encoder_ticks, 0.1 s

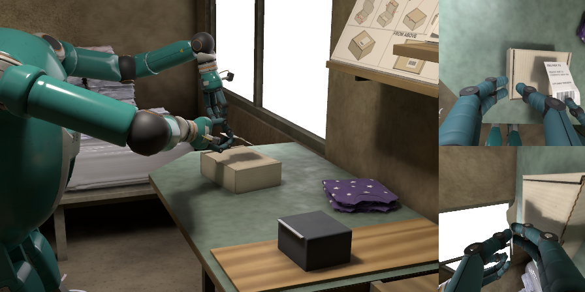R joints 78 28 -82 99 -8 -49 -86, 557 136 149, 77 58 -27, -26 -11 -96, 0, tips 0 -6 144, 12 6 146, -12 6 146. L joints 61 59 -29 92 -106 96 -31, 547 289 169, 21 -14 -97, 38 -90 21, 12, tips 0 15 146, 12 -14 147, -12 -14 147. Torso joints 475. Base. Camera 371 -1433 571, 10 96 -27, 99 -10 0
2937,2372,1116,3169,1957,1490,1071,0,0,-6,144,12,6,146,-12,6,146,2737,2718,1719,3096,836,3137,1701,12,0,15,146,12,-14,147,-12,-14,147,475,0,0,2048

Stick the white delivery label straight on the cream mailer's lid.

2936,2372,1117,3166,1955,1493,1072,0,0,7,138,12,-3,142,-12,-5,141,2749,2704,1710,3082,829,3135,1701,12,0,15,146,12,-14,147,-12,-14,147,475,0,0,2048
